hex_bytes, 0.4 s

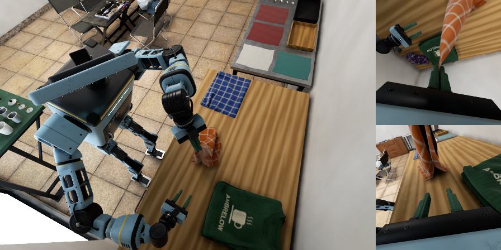R -64 945 166, 46 41 79, 86 0 -50, 40. L 3 653 283, 31 87 -39, 86 -8 51, 2. Base. Camera 1852, -5 86 51, 100 5 0

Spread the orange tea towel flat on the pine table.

800800800800800800A37800800800800800800FE080169A801
